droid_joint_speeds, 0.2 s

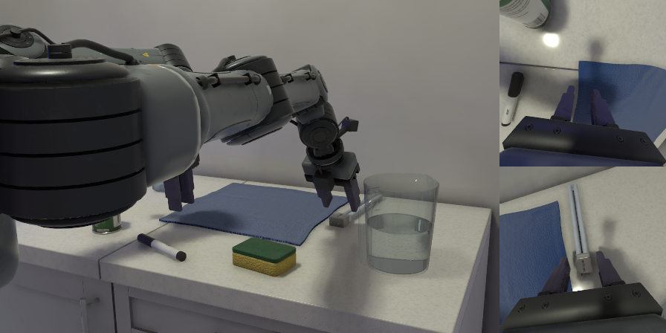R joints 90 -1 -115 15 -52 8 -58, 817 -195 51, 54 -5 -84, -10 -100 0, 50. L joints 98 -5 -124 30 -72 30 36, 690 105 51, 12 -1 -99, 99 -6 12, 32. Torso joints 351. Base. Camera -253 -539 398, 86 44 -24, 45 -89 -2

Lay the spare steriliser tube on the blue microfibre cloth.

[-0.09, 0.03, -0.30, 0.10, 0.20, 0.12, 0.28, 0.46, 0.00, -0.02, -0.02, -0.02, 0.00, 0.02, 0.00, 0.66, 0.000, 0.000, 0.000, 0.00]
